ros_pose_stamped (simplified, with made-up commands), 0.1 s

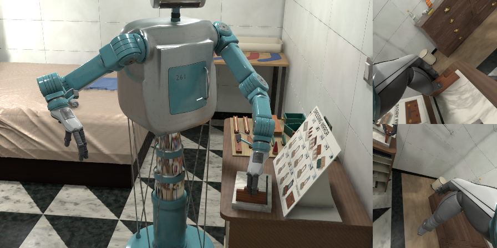R 187 -540 240, 0 1 -100, 100 -1 0, 96, tips 15 -12 123, 21 106 124, 4 106 125. L 541 -72 72, -2 0 -100, -59 80 1, 5, tips 15 -35 124, 21 -55 125, 5 -55 125. Base. Camera 1348 -1089 832, -70 61 -38, 66 75 1
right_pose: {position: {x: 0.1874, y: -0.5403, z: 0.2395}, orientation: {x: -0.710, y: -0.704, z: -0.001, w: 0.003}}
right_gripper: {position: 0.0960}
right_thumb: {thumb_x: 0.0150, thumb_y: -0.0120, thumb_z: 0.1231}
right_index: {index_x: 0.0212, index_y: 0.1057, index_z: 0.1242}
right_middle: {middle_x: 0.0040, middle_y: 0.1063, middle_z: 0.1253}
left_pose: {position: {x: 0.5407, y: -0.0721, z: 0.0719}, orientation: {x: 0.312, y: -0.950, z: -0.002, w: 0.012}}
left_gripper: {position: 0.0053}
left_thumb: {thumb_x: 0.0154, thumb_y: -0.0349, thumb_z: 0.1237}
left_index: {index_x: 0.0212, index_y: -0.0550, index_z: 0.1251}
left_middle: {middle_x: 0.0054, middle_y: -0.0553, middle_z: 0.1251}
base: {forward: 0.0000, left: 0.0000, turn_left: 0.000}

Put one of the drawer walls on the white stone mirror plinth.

right_pose: {position: {x: 0.1891, y: -0.5406, z: 0.2393}, orientation: {x: -0.710, y: -0.704, z: 0.000, w: 0.004}}
right_index: {index_x: 0.0212, index_y: 0.1056, index_z: 0.1243}
left_pose: {position: {x: 0.5382, y: -0.0683, z: 0.0609}, orientation: {x: 0.313, y: -0.950, z: -0.008, w: 0.015}}
left_gripper: {position: 0.0000}
left_thumb: {thumb_x: 0.0183, thumb_y: -0.0631, thumb_z: 0.1108}
left_index: {index_x: 0.0196, index_y: -0.0361, index_z: 0.1161}
left_middle: {middle_x: 0.0047, middle_y: -0.0456, middle_z: 0.1206}
